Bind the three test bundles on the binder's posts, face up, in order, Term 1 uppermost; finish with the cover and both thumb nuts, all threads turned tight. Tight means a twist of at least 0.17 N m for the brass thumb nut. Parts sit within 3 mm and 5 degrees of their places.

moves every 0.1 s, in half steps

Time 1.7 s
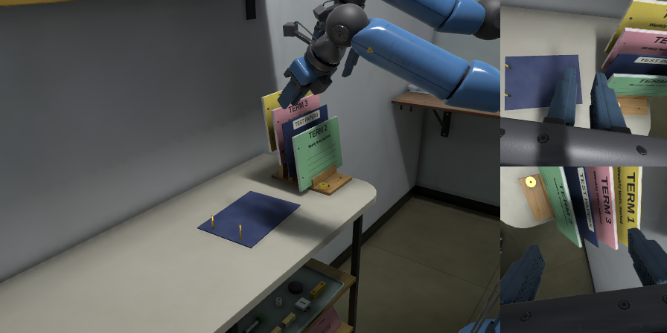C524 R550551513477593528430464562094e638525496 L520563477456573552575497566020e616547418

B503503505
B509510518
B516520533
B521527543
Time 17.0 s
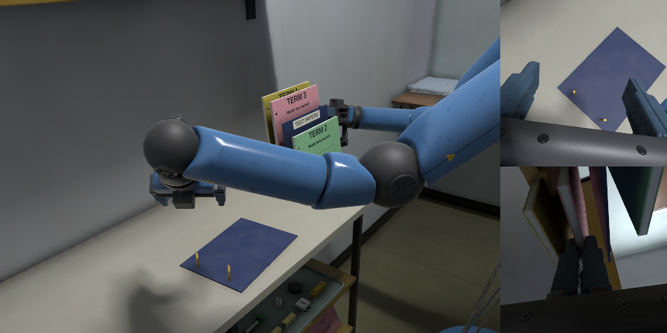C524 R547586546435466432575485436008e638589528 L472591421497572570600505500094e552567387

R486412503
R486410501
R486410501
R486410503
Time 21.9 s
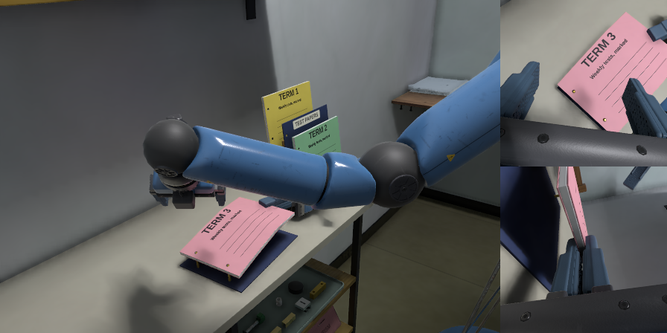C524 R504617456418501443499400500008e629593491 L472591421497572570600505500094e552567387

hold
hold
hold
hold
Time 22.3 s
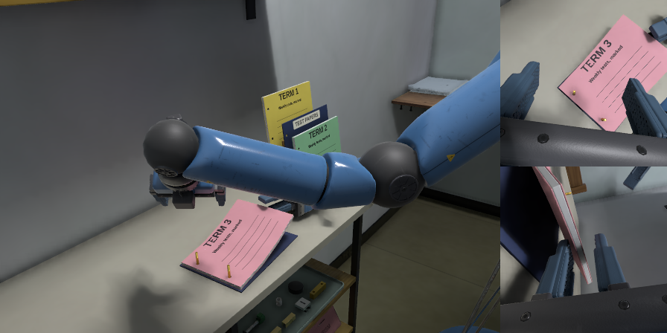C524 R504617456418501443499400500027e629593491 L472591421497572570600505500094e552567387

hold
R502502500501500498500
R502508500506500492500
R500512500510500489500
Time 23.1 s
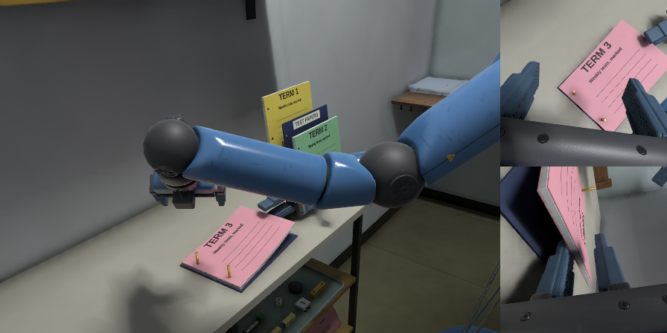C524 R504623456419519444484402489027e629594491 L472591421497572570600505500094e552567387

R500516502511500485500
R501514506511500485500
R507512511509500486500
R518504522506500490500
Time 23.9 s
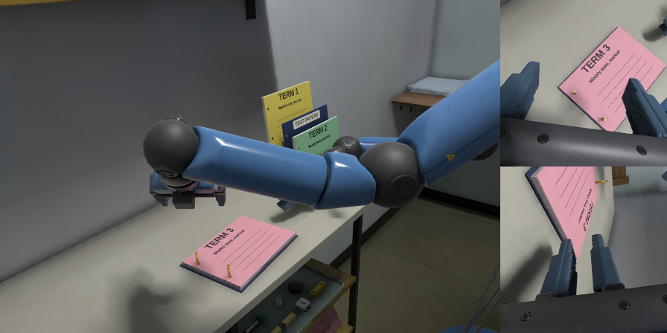C524 R516618466422529445480405478017e640598493 L472591421497572570600505500094e552567387

R585460537511486530500
R587468545512486534500
R585478554513488536500
R582486560511488536500
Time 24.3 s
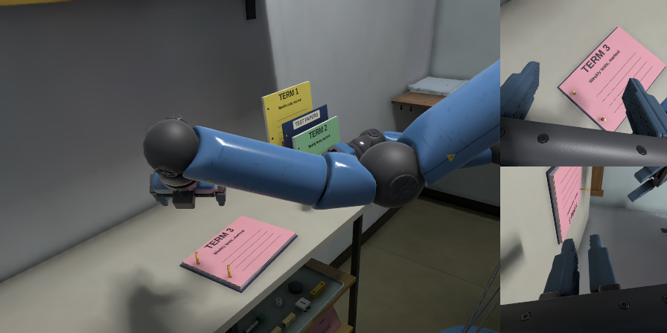C524 R535612476422515440506405468017e657603494 L472591421497572570600505500094e552567387

R578490568511490536500
R575492573511492536500
R573496575511494536500
R570500578511496536500
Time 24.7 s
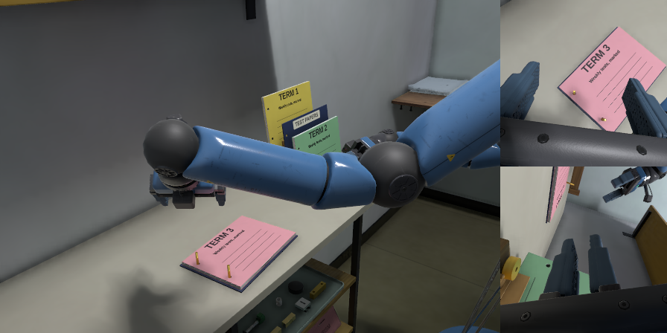C524 R552611492423500436532413461017e667604494 L472591421497572570600505500094e552567387

R566500579511496536500
R563502582511496536500
R560506586511498536500
R556506589513500538500
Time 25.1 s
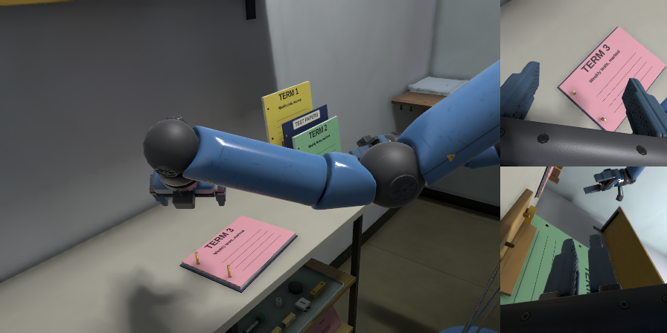C524 R566612511426485434554429455017e667603495 L472591421497572570600505500094e552567387

R553506592514500540500
R545506594517502543500
R534508599519504545500
R515506595521508546500
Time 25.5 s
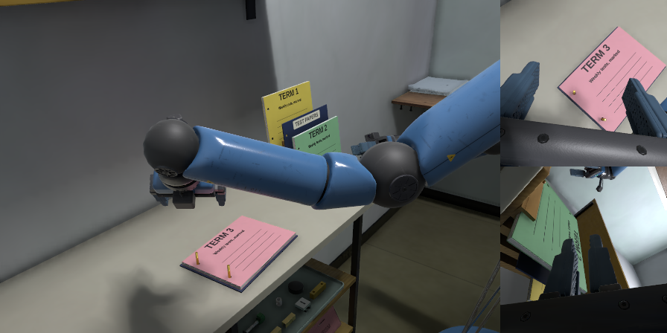C524 R575614531432472432572456446017e659601508 L472591421497572570600505500094e552567387

R489502585526512547500
R471496560524512540500
R464492531518510524500
R472494511511506512500
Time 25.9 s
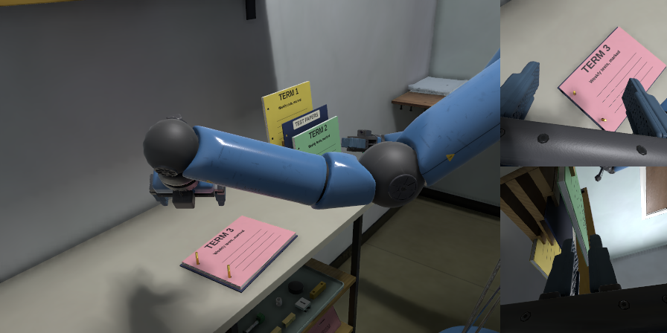C524 R569614542435465433575484436017e648594524 L472591421497572570600505500094e552567387

hold
hold
R500500500500502500500
hold
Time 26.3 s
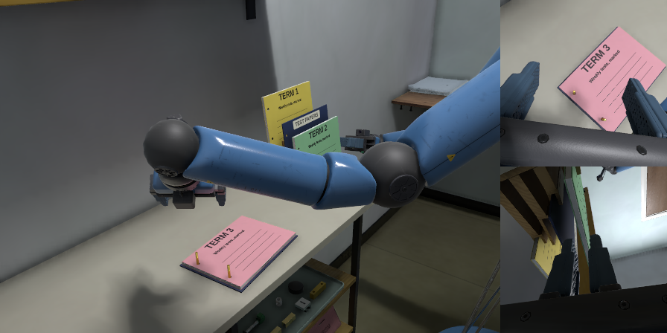C524 R568613542434465433574485435017e647594525 L472591421497572570600505500094e552567387

hold
R491494490
R482490478
R477488473
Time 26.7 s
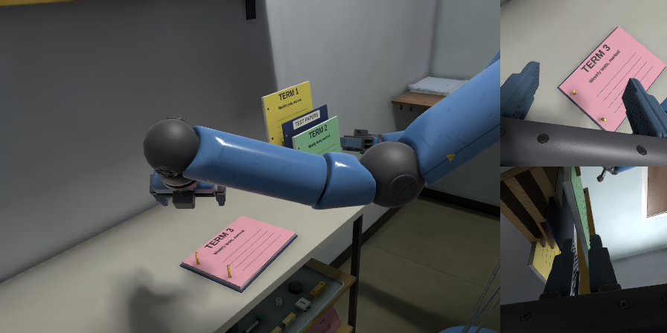C524 R565612539434465433574485435017e647595523 L472591421497572570600505500094e552567387

R476486475
R478488478
R483490481
R491494490
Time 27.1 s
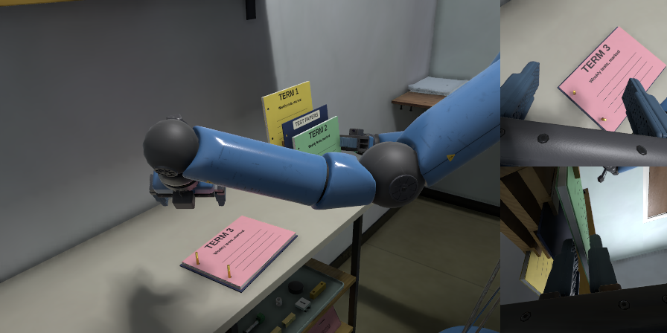C524 R561610534434465433574485435017e647596520 L472591421497572570600505500094e552567387

R497498497
hold
R500498500500500500484
hold
hold
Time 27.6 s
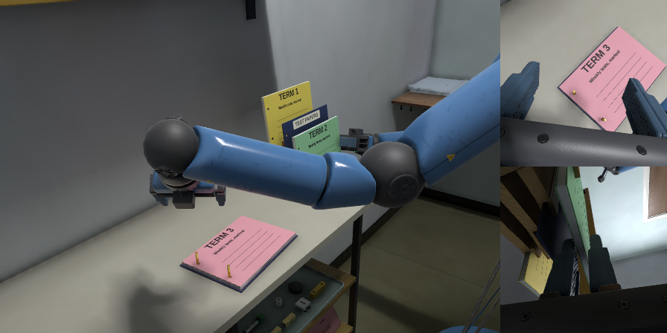C524 R561610534434465433574485435014e647596519 L472591421497572570600505500094e552567387

hold
hold
hold
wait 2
R498484500
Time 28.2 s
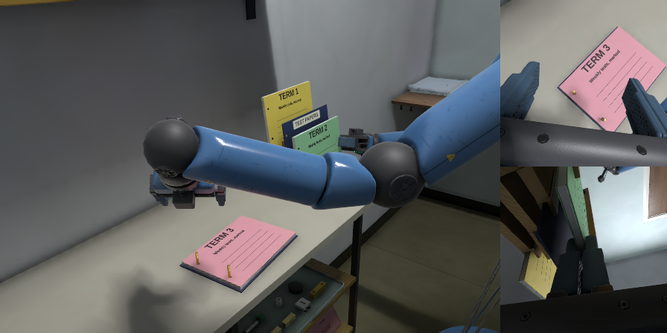C524 R561609534434466433574485435008e647596519 L472591421497572570600505500094e552567387

R494466499
R484444494
R476430487
R472424484
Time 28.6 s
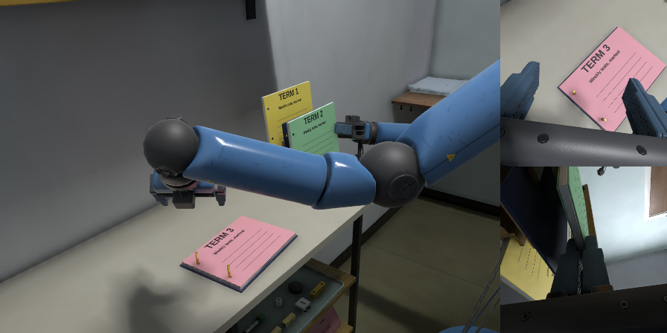C524 R556597533434466433574485435008e648597516 L472591421497572570600505500094e552567387

R471422482
R472420484
R472420484
R472422484
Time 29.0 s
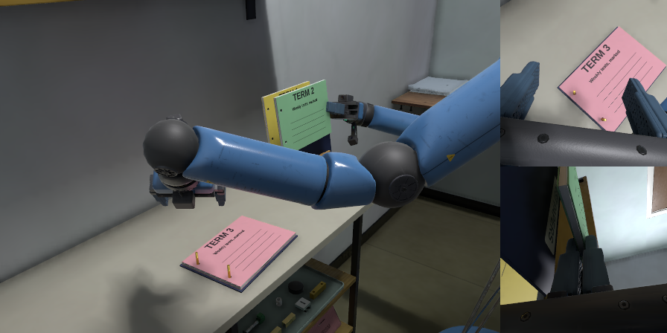C524 R550579529434466433574485435008e647598514 L472591421497572570600505500094e552567387

R471422482
R471420482
R470424478497500497500
R467444458491502481500
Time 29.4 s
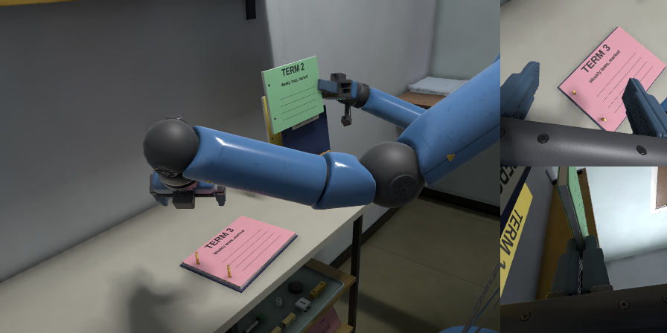C524 R543563524433467433574481435008e644597514 L472591421497572570600505500094e552567387

R466468434484504469500
R467502422477504464500
R468534417473500463500
R468556417473498463500
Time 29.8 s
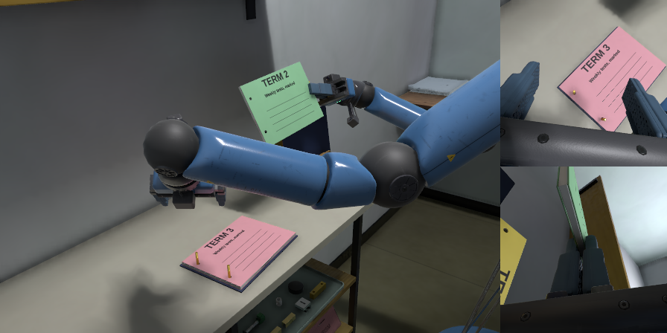C524 R535565507424476439564451440008e647599506 L472591420497572570600505500094e552567387

R469564421471496464500
R467568424471496466500
R468568425471496466500
R466570428471496466500
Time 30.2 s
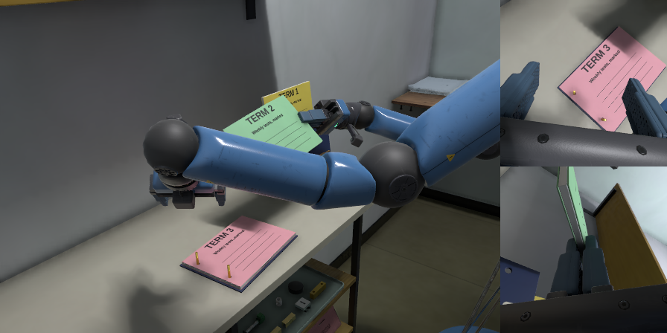C524 R528579490421483442548425455008e649601500 L472591421497572570600505500094e552567387

R464572428472496468500
R460574429471496466500
R459572432471496466500
R457572434471496466500
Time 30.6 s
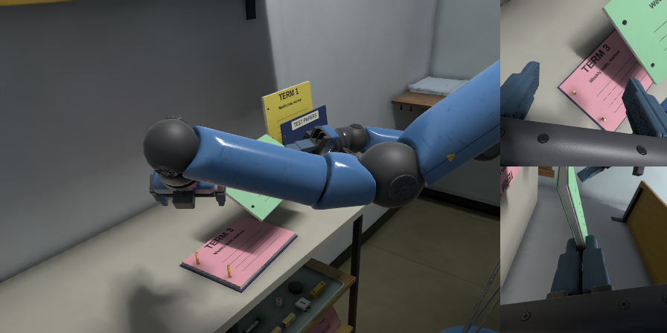C524 R519595475419491442528407475008e646600496 L472591421497572570600505500094e552567387

R456572437471498466500
R455568439471498466500
R456560447474498469500
R466544461480500476500
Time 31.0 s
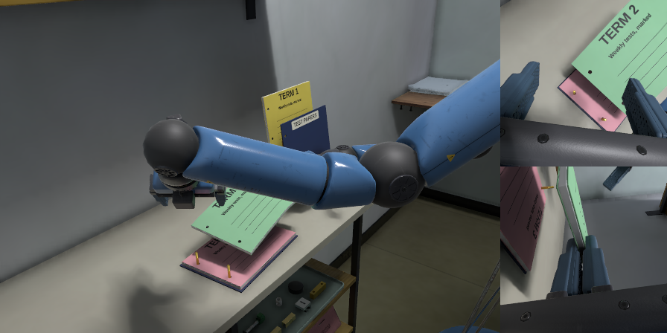C524 R509609462418499443505400495008e637597493 L472591421497572570600505500094e552567387

R478530477486502483500
R489514488
R497504497498500499500
hold
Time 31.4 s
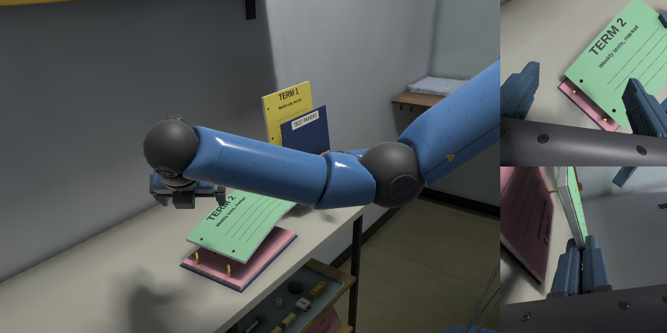C524 R506612460418501443499400499008e633595492 L472591421497572570600505500094e552567387

hold
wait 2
R496500493
R492504483498498500500
R489506478
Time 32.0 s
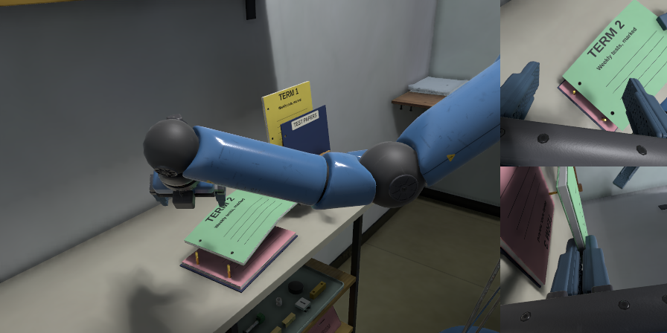C524 R505612458418500443500400500008e632595492 L472591421497572570600505500094e552567387

R487508480
R493508487
R499508496
R502510500
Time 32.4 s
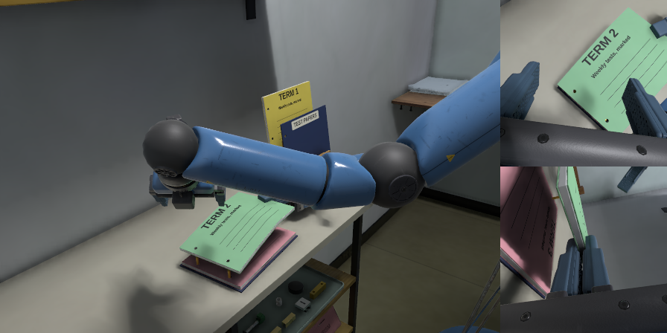C524 R504614455418500442499400500008e629593491 L472591421497572570600505500094e552567387

R500512502
R500512502
R502512501
hold
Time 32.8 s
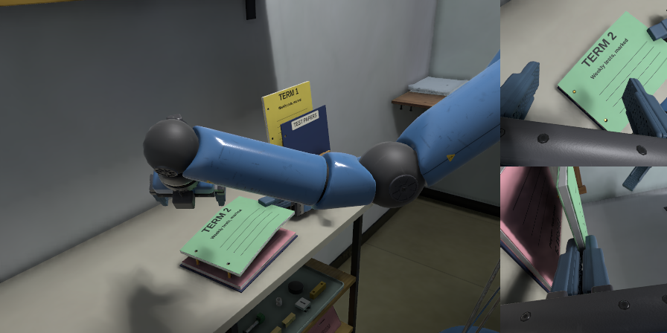C524 R504617455418500442499400500008e628593491 L472591421497572570600505500094e552567387

hold
R500498500
hold
R500500500500500500519
hold
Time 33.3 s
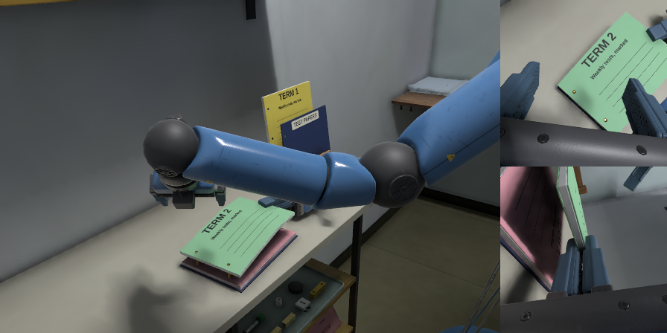C524 R504618455418501442499400500008e628593491 L472591421497572570600505500094e552567387

R502498500
hold
hold
hold
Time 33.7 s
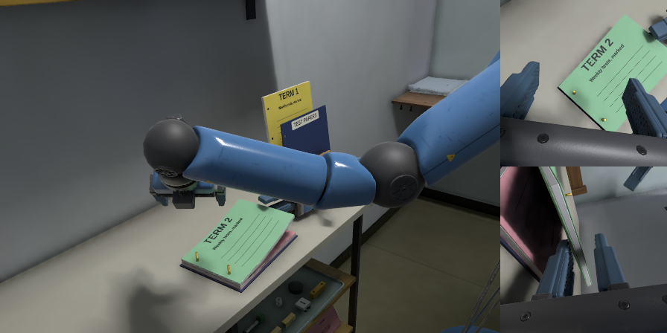C524 R504617455418501442499400500027e628593491 L472591421497572570600505500094e552567387

hold
R500504500505500495500
R500508500508500490500
R500510500509500487500
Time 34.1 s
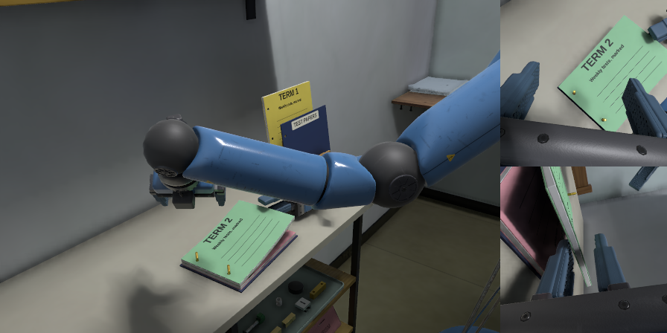C524 R504618455418505443496400497027e629593491 L472591421497572570600505500094e552567387

R500512500511500485500
R500512502511500485500
R500514502510500483500
R500512502510500483500
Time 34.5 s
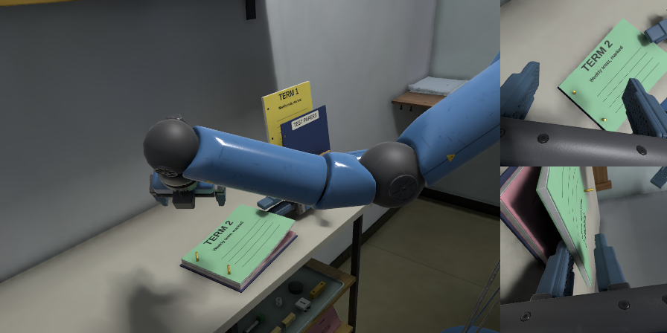C524 R504621456420520443484402489027e629593491 L472591421497572570600505500094e552567387

R500510502511500485500
R506510509509500487500
R514506517508500490500
R525492529
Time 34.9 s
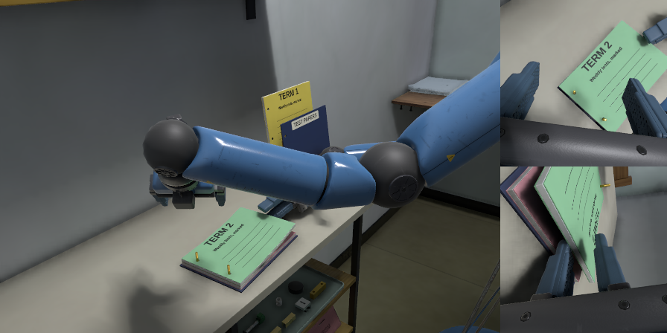C524 R505624458422532445474405482027e630594491 L472591421497572570600505500094e552567387

R536474539502498500490
R548458546502496508500
R560452552504492516500
R567454558506486523500
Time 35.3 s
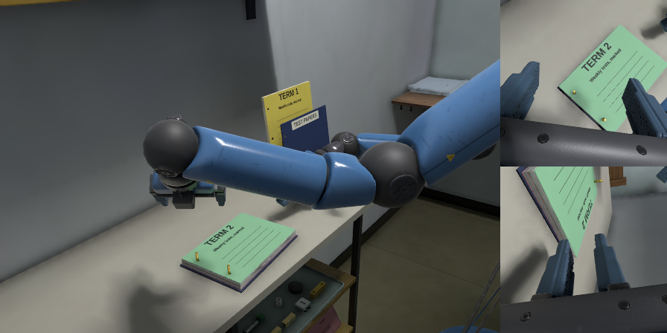C524 R515616468423529444479404479027e641598494 L472591421497572570600505500094e552567387

R568456562508482527500
R570462568509484531500
R570466570508486533500
R571470572508488535500
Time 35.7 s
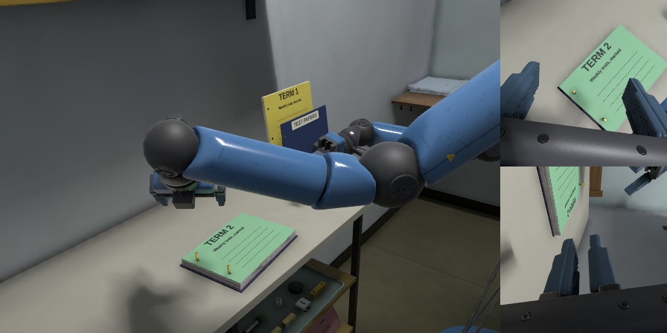C524 R531608482424517437503404471017e652601497 L472591421497572570600505500094e552567387

R571472573509490537500
R570476576509492539500
R566478579509492539500
R565482583511494538500
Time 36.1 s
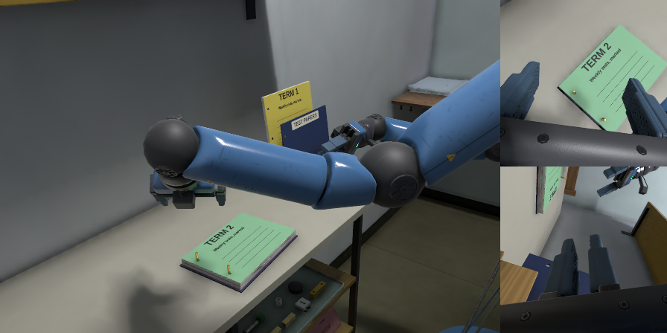C524 R546602499426501432531412465017e659603499 L472591421497572570600505500094e552567387

R561484584512496540500
R558486587512498542500
R557486591513500544500
R551486595513500544500
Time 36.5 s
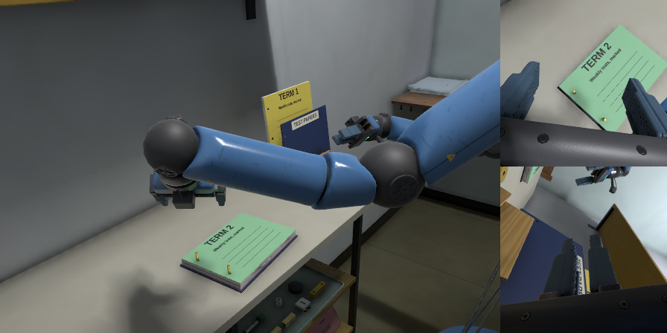C524 R560599518430485430556429458017e659602504 L472591421497572570600505500094e552567387

R542486597515502546500
R530486600517506547500
R515486603517508547500
R489482601519510545500
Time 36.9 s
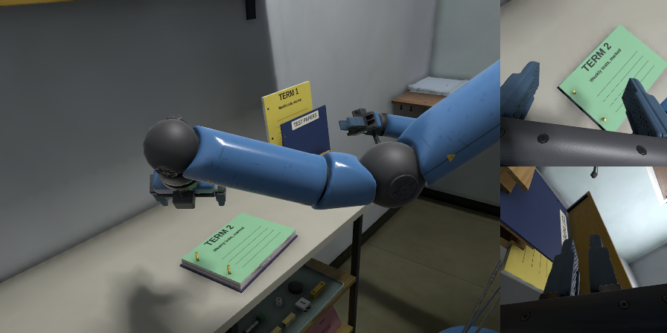C524 R567597540435471430575458449017e651598518 L472591421497572570600505500094e552567387

R463480593520514539500
R441478572517514529500
R430478550513512520500
R439482529511510510500
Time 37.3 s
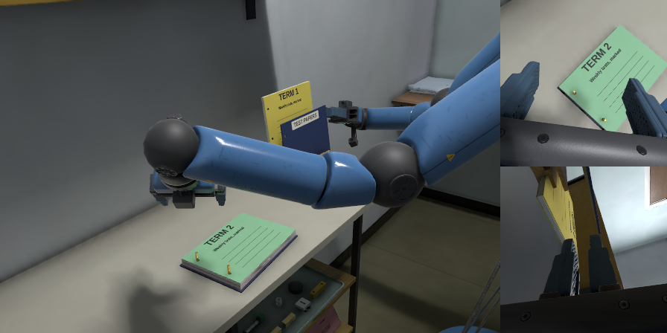C524 R555592556437464432577483438017e637585536 L472591421497572570600505500094e552567387

R459488516507508502500
R481494507
hold
hold
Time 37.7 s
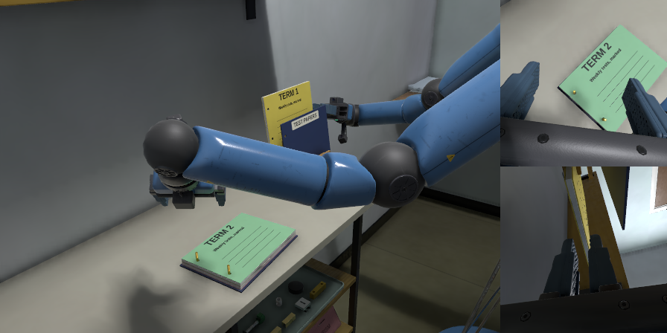C524 R550591558435465433575486435017e634581539 L472591421497572570600505500094e552567387

hold
R491494490
R481488480
R477486473
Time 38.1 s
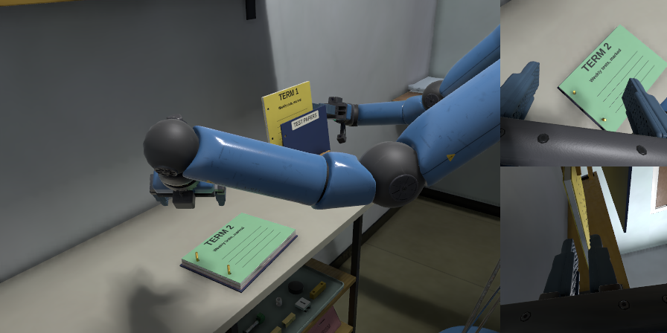C524 R548589556435465433574486435017e634582537 L472591421497572570600505500094e552567387

R477486473
R480488476
R483490481
R489494490
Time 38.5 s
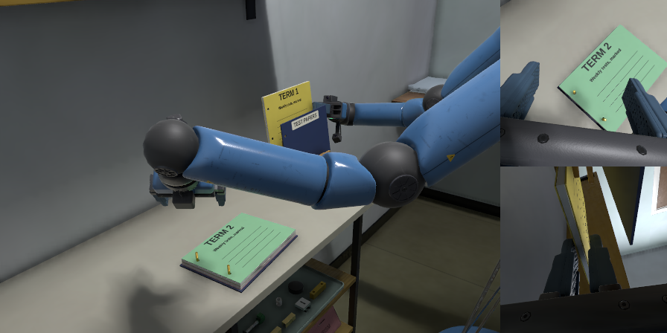C524 R543587551435465433574486435017e633584534 L472591421497572570600505500094e552567387

hold
hold
R502498500500500500484
hold
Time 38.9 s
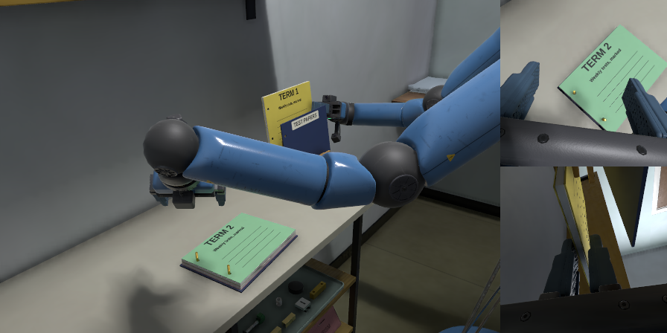C524 R542586550435465433574486435017e633584533 L472591421497572570600505500094e552567387

hold
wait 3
R500500500
hold
hold
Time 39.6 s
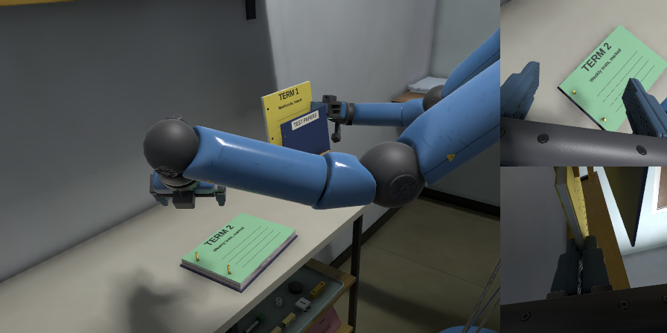C524 R542586550434465433574486435008e633584533 L472591421497572570600505500094e552567387

R498484499
R491466498
R481446490
R473432482
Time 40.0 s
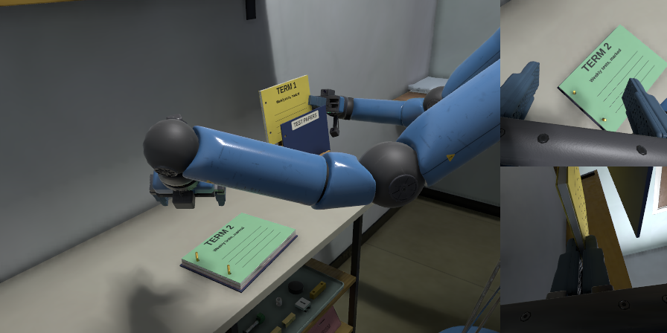C524 R540580549434466433574485435008e633585532 L472591421497572570600505500094e552567387

R468426477499500502500
R465424475
R468424477
R469424474501500496500
